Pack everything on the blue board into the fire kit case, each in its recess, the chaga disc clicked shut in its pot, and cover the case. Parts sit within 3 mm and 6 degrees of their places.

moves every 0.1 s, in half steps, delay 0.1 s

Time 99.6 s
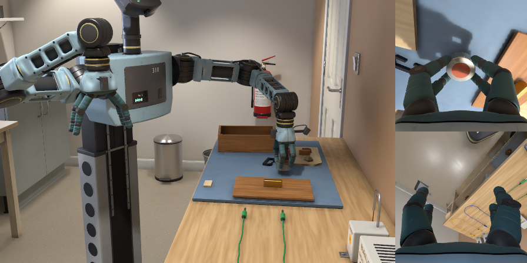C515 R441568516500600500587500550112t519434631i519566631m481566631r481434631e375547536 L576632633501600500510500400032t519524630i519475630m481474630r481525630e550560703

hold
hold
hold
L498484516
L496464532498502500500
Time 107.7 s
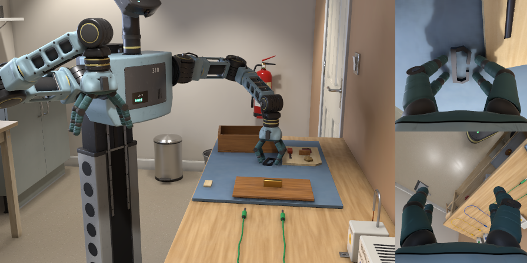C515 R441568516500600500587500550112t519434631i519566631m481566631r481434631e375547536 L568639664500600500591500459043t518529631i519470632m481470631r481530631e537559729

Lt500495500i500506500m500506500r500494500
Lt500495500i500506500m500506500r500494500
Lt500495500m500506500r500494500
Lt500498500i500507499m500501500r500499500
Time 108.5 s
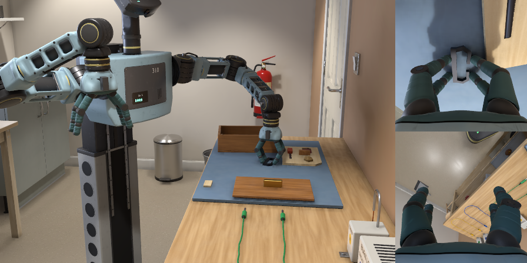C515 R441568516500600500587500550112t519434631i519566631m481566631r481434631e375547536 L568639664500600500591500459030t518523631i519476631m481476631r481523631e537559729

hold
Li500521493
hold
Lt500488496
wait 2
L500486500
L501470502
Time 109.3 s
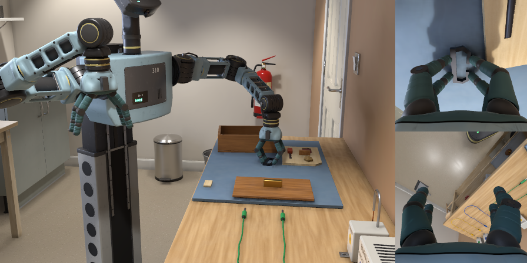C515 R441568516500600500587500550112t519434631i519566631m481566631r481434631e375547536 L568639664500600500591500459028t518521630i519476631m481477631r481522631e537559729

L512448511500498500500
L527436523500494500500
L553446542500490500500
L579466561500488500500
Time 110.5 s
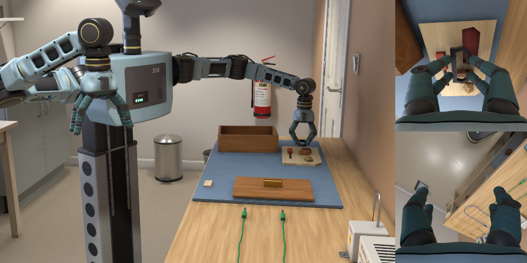C515 R441568516500600500587500550112t519434631i519566631m481566631r481434631e375547536 L609629694499600499598501480028t518521630i519476631m481477631r481522631e541557725

L526516521503496497500
L510528509
L501532502
L498526500
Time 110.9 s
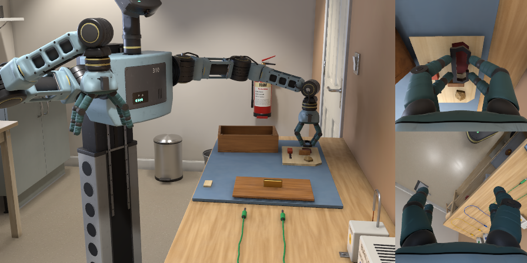C515 R441568516500600500587500550112t519434631i519566631m481566631r481434631e375547536 L612633696500600500598500482028t518521630i519476631m481477631r481522631e542559722

L498516500
hold
hold
hold
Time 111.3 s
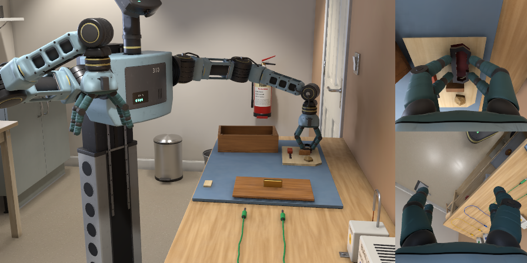C515 R441568516500600500587500550112t519434631i519566631m481566631r481434631e375547536 L612635696500600500598500482028t518521630i519476631m481477631r481522631e543559722

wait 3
L498504501
L496508501
L496510501
L498508500
L498506500
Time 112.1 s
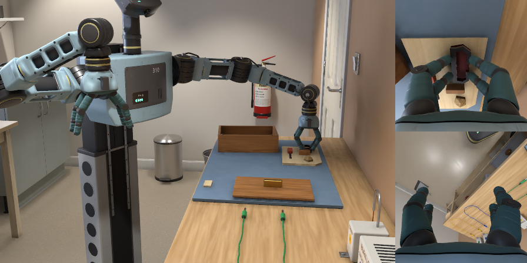C515 R441568516500600500587500550112t519434631i519566631m481566631r481434631e375547536 L612636696500600500598500482028t518521630i519476631m481477631r481522631e543560721

L498506500t500491497i500516495m500517494r500485495
Lt500497500i500505499m500506499r500495499
Lt500501500i500499500m500499500r500501500
Lt500503500i500497500m500497500r500503500
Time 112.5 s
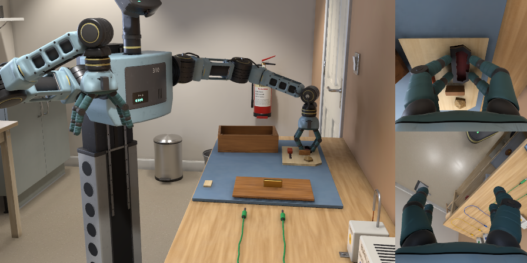C515 R441568516500600500587500550112t519434631i519566631m481566631r481434631e375547536 L612637696500600500598500482030t518522631i519476631m481477631r481523631e543560721

Lt500504500i500495500m500495500r500505500
Lt500506500i500494500m500494500r500506500
Li500494500m500494500r500506500
Lt500503500i500495500m500495500r500505500
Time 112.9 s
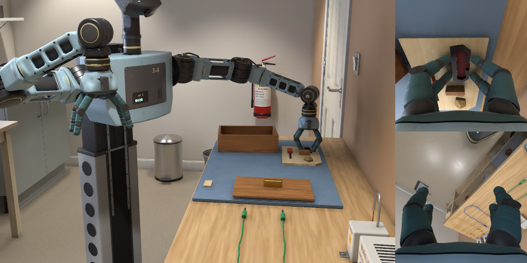C515 R441568516500600500587500550112t519434631i519566631m481566631r481434631e375547536 L612637696500600500598500482039t518527631i519472631m481472631r481527631e543560721

Lm500496500r500504500
hold
hold
L498486501m500499500
L498470501500502500500t500495500i500505500m500505500r500495500
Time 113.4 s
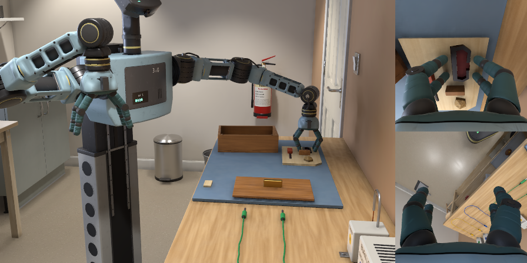C515 R441568516500600500587500550112t519434631i519566631m481566631r481434631e375547536 L612637696500600500598500482044t518529631i519469631m481469631r481531631e543560721

L497452497500512500500i500511500m500511500r500489500
L496444493500526500500i500511500m500511500
L492456483500552500500t500495500i500505500m500505500r500495500
L487474476500574500500t500498500
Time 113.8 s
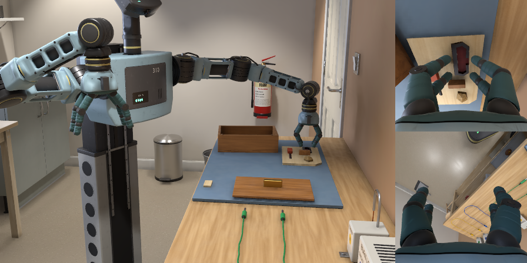C515 R441568516500600500587500550112t519434631i519566631m481566631r481434631e375547536 L612630695500600500596500473030t518524631i519478631m481478631r481522631e542558723

L485488469500596500500t500495499i500508498m500508498r500492498
L484496465500608500500t500498500i500502500m500502500r500498500
L483498463500614500500t500496499i500507498m500507498r500493498
L483498463500616500500t500501501i500499501m500499501r500501501
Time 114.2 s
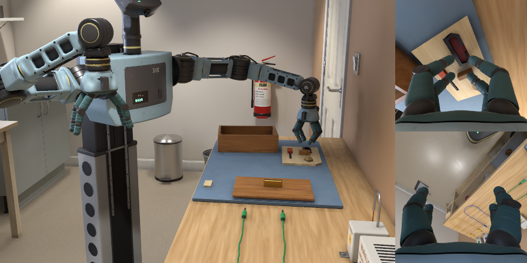C515 R441568516500600500587500550112t519434631i519566631m481566631r481434631e375547536 L609628690500600500567500426022t518520630i519481630m481482630r481518630e542558723

L483498463500614500500t500500501i500498501m500498501r500502501
L484500465500608500500i500497501m500497501
L486504472500590500500
L489508479498568500500r500501500
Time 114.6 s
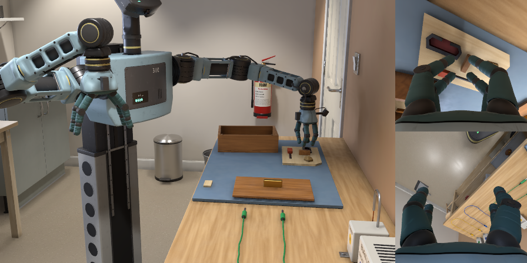C515 R441568516500600500587500550112t519434631i519566631m481566631r481434631e375547536 L607628684500600500509500400023t518520631i519481631m481481631r481519631e542558722

L493514488498542501500
L496516493500522502500e501498494
L497512497500510500500e506496491
hold
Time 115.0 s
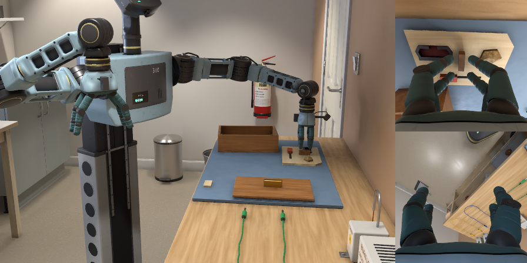C515 R441568516500600500587500550112t519434631i519566631m481566631r481434631e375547536 L606630681500600500484500401023t518520631i519480631m481480631r481520631e543558721

hold
hold
hold
hold
L500508502
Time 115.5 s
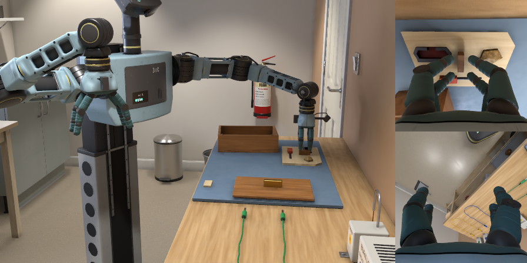C515 R441568516500600500587500550112t519434631i519566631m481566631r481434631e375547536 L606631681500600500483500401023t518520631i519480631m481480631r481520631e543558721

L500516502
L498522501
L498520501
L498516501
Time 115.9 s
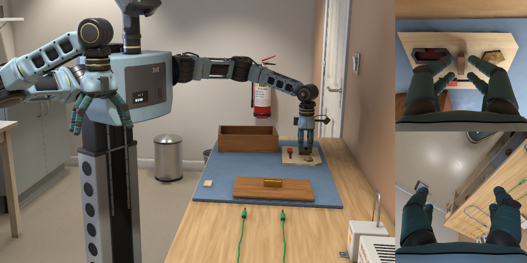C515 R441568516500600500587500550112t519434631i519566631m481566631r481434631e375547536 L606634681500600500483500401023t518520631i519480631m481480631r481520631e543559721

L498512501
L498508501
hold
hold
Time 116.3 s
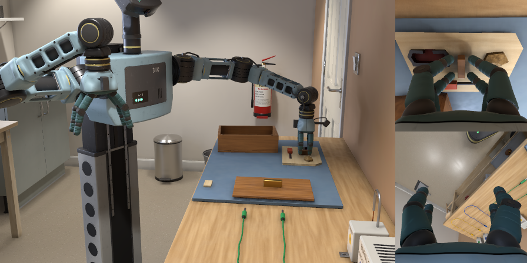C515 R441568516500600500587500550112t519434631i519566631m481566631r481434631e375547536 L606636682500600500483500401023t518520631i519480631m481480631r481520631e543559721

Lt500494500i500505500m500505500r500495500
hold
Lt500494500i500505500m500505500r500495500
Lt500494500i500505500m500505500r500495500
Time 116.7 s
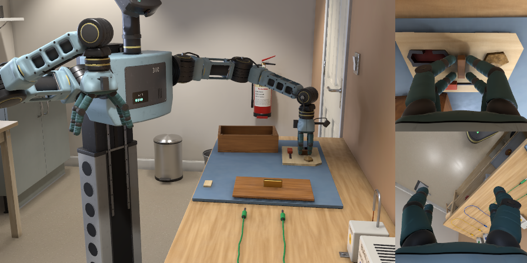C515 R441568516500600500587500550112t519434631i519566631m481566631r481434631e375547536 L606636681500600500483500401014t518514632i519484631m481484631r481516631e543559720

Lt500496500i500505500m500505500r500495500
Lt500500499i500501500m500505500r500495500
Lt500494497i500507497m500507497r500494497
Lt500484493i500521490m500520490r500480490
Lt500476487i500533480m500532480r500468480
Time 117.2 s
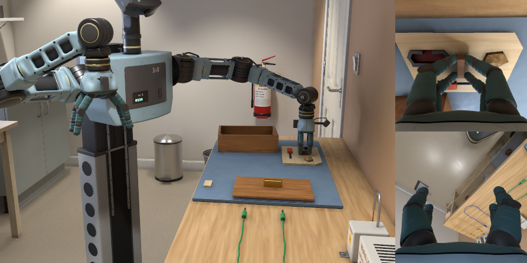C515 R441568516500600500587500550112t519434631i519566631m481566631r481434631e375547536 L606636682500600500483500401010t518512631i519486631m481487631r481513631e543559720

Lt500475486i500536477m500535477r500465477
hold
hold
Lr500467478
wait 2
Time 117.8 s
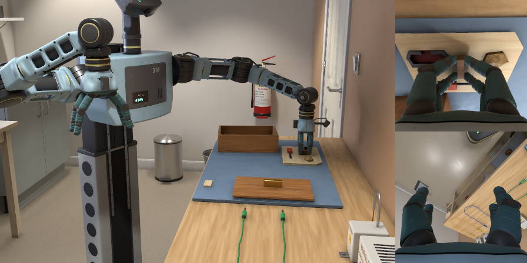C515 R441568516500600500587500550112t519434631i519566631m481566631r481434631e375547536 L606636681500600500483500401007t518510630i519487631m481488631r481511631e543559720

L498496500
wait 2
L498488501
L498476501
L498458501
L496438501
L491412504500504500500
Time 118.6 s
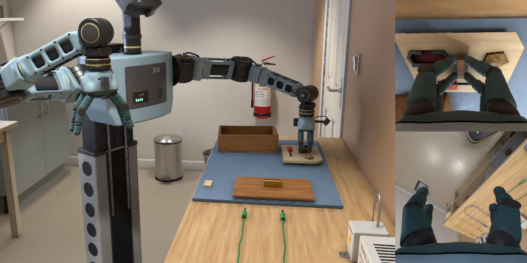C515 R441568516500600500587500550112t519434631i519566631m481566631r481434631e375547536 L606632682500600500483500401007t518510630i519487631m481488631r481511631e543558722

L485392509500510500500
L471388517500520500500
L458394527500530500500
L441414537500544500500
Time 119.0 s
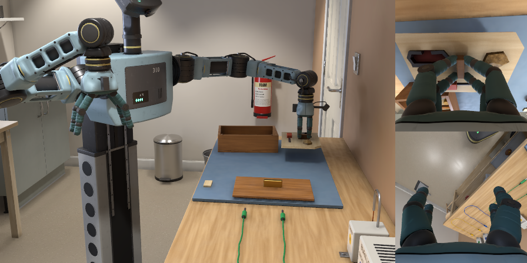C515 R441568516500600500587500550112t519434631i519566631m481566631r481434631e375547536 L603615683501600500476500403007t518510630i519487631m481488631r481511631e539554728

L429434546501554502500
L419458552501562502500
L414476555501566502500
L412488556500568502500t500477487i500536476m500535476e427504562
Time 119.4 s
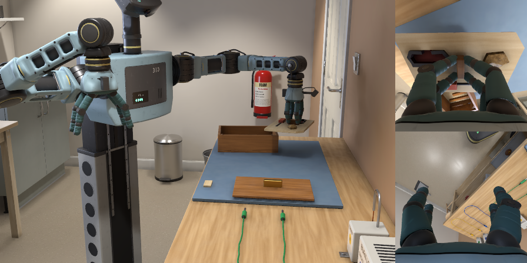C515 R441568516500600500587500550112t519434631i519566631m481566631r481434631e375547536 L592605691501600500447500415007t518510630i519487631m481488631r481511630e529553739

L410494556500570502500e423508559
L410498556500570502500e416508555
L410498556500570502500e414508548
Re498494501 L410498556500570502500e410508545
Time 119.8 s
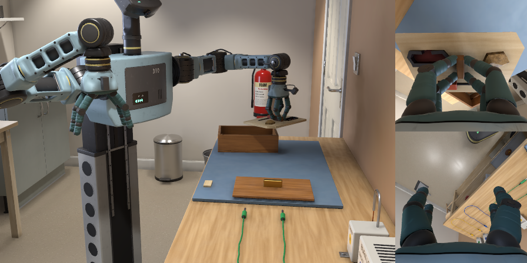C515 R441568516500600500587500550112t519434631i519566631m481566631r481434631e375547536 L577604700501600499418500442007t518510630i519487631m481488631r481511631e514554748

L412498556500570500500e406506536
L412498554502568500500e404510529
L415500553501566502500
L425498545501558502500
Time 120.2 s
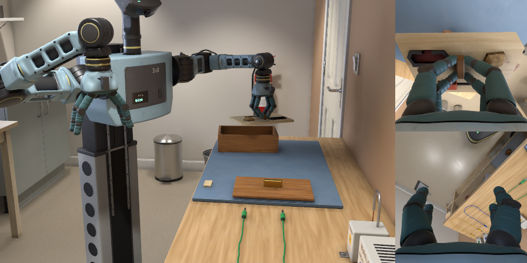C515 R441568516500600500587500550112t519434631i519566631m481566631r481434631e375546536 L563604709501600499402501478007t518510630i519487631m481488631r481511631e498556754

L439500538500548502500
L456508528500534502500
L468520519500524502500
L483536510t500477488
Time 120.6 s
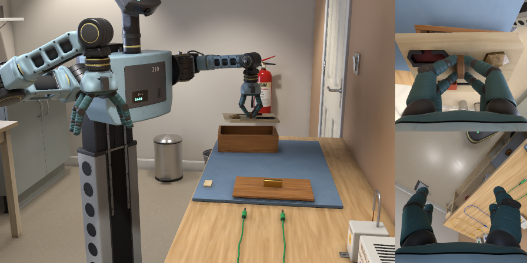C515 R441568516500600500587500550112t519434631i519566631m481566631r481434631e375546536 L553605715500600499400500505007t518510630i519487631m481488631r481511630e487556755

L490546506
L495542503e498504500
L498532501
L498518500
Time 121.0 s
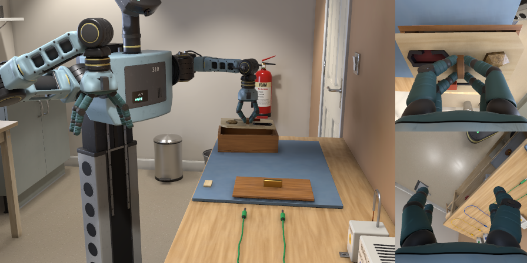C515 R441568516500600500587500550112t519434631i519566631m481566631r481434631e375547536 L552613716499600499400499509007t518510630i519487631m481488631r481511630e486556755

hold
hold
hold
hold
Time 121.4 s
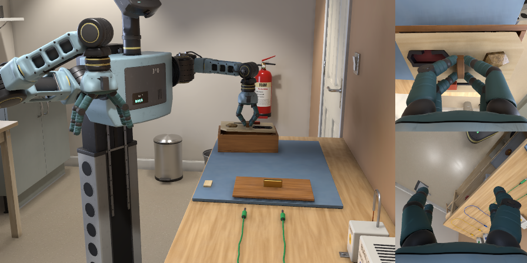C515 R441568516500600500587500550112t519434631i519566631m481566631r481434631e375547536 L552615716499600499400500509007t518510630i519487631m481488631r481511630e486557755

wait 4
L498504501501502496500
L498510500501502494500
L498516500501502494500t500478489
L498518500501500496500
L498520501
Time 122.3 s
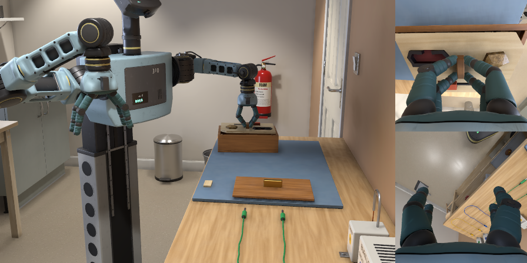C515 R441568516500600500587500550112t519434631i519566631m481566631r481434631e375547536 L552617716502600500400502510007t518511630i519487631m481488631r481511631e485556755

L498524500
L498528500
L498532500e504506499
L498528501
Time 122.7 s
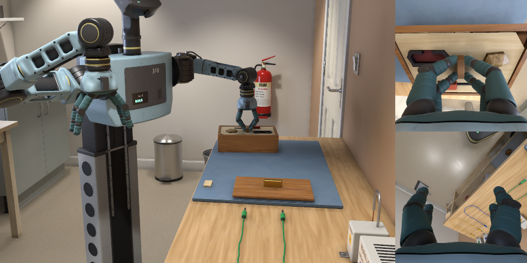C515 R441568516500600500587500550112t519434631i519566631m481566631r481434631e375547536 L552622716502600500400502509007t518511631i519487631m481488631r481511631e486556755

L498522501
L498514501
L498510500t500483492i500529483m500528483r500473484
Lt500494498i500511496m500510496r500490496
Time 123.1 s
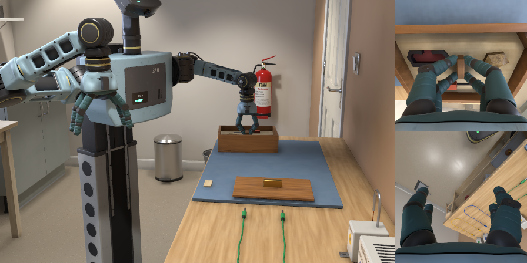C515 R441568516500600500587500550112t519434631i519566631m481566631r481434631e375547536 L552626716502600500400502509007t518511631i519487631m481488631r481511631e486557755

Lt500501500i500499500m500499500r500501500
Lt500503500i500497500m500497500r500503500
Lt500505500i500495500m500495500r500505500
Lt500506500i500495500m500495500r500506500
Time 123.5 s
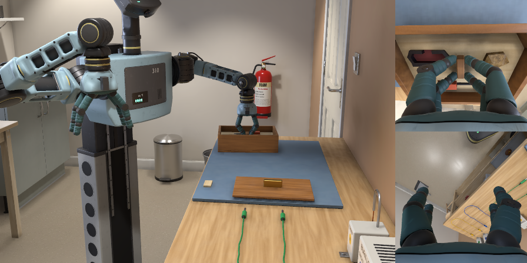C515 R441568516500600500587500550112t519434631i519566631m481566631r481434631e375547536 L552626716502600500400502509013t518513631i519484631m481485631r481514631e486557755

Li500497500m500497500r500504500
L500500502i500499500
hold
hold
hold
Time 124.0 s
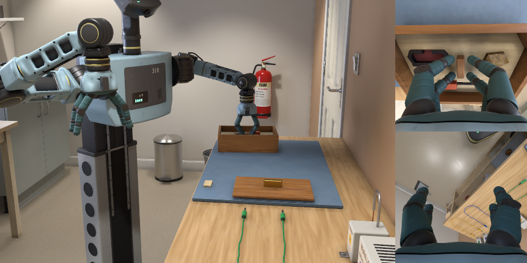C515 R441568516500600500587500550112t519434631i519566631m481566631r481434631e375547536 L552626716502600500400502509022t518519631i519481631m481481631r481518631e486557755

hold
hold
hold
L500502500
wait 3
L498482501
L499466498t500502500i500499500m500498500r500502500
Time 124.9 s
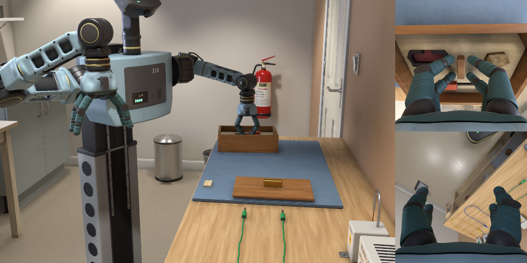C515 R441568516500600500587500550112t519434631i519566631m481566631r481434631e375547536 L552627716502600500400502509022t518519631i519481631m481481631r481518631e487557755

L503448486500494500500
L510444468500486500500e525502498
L520456439500474500500e557506494
L529476410500464500500e588508487
